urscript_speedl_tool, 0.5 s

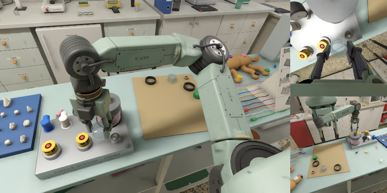R -121 419 286, 1 100 -1, 99 -1 -14, 46. Base. Camera 558, 4 69 72, 100 -5 0

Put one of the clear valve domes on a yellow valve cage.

speedl(in_tool([-0.084, -0.210, -0.002, 0.00, 0.01, -0.12]), a=5)
rq_move(161)
set_base([0.000, 0.000, 0.000])
